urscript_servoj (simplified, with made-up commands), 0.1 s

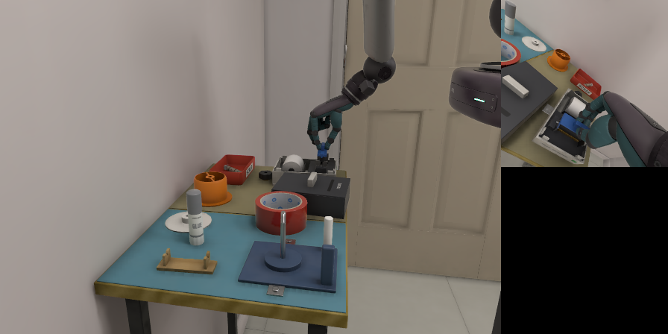R joints 26 53 -25 124 -51 -52 25, 390 -236 105, 9 -1 -100, 99 -13 9, 3, tips 15 34 124, 24 52 126, 6 53 125, -10 42 56, -22 41 51. Torso joints 897. Camera 484 794 387, 9 -94 -32, -100 -9 -2
servoj([0.4606, 0.9214, -0.4346, 2.1718, -0.8839, -0.8993, 0.4329])
rq_move(246)
set_thumb([0.015, 0.034, 0.124])
set_index([0.024, 0.052, 0.126])
set_middle([0.006, 0.053, 0.125])
set_ring([-0.010, 0.042, 0.056])
set_little([-0.022, 0.041, 0.051])
set_torso([0.897])

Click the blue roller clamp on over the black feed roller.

servoj([0.4482, 0.9109, -0.4316, 2.1535, -0.9189, -0.8316, 0.4889])
rq_move(255)
set_thumb([0.018, 0.055, 0.117])
set_index([0.022, 0.043, 0.122])
set_middle([0.005, 0.043, 0.120])
set_little([-0.021, 0.041, 0.052])
